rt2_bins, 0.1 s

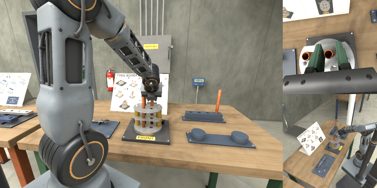R 501 15 188, 65 27 -70, 39 -92 0, 26. Base. Camera -77 -261 392, 83 49 -28, 50 -86 -1

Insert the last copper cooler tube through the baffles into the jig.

0 125 127 134 128 128 128 184 128 128 128
